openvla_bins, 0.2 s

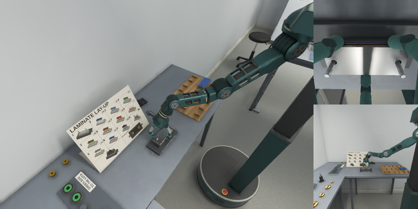R 24 172 1059, 2 71 71, 92 -29 27, 76, tips 0 -45 152, 40 23 152, -41 24 153. Base. Camera 934, -1 -69 -72

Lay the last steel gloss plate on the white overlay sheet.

128 128 128 128 128 128 129 128 125 128 131 129 129 122 131 129 128 128 128
